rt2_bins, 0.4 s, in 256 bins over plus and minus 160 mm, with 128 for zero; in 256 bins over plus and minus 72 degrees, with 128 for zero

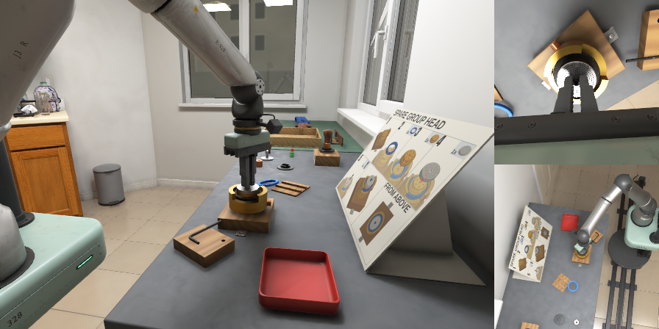R 426 344 101, 0 0 -100, -56 -83 0, 9. Base. Camera 541 -276 326, -18 94 -28, 98 19 0

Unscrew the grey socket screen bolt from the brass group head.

0 128 128 128 128 128 213 255 128 128 128
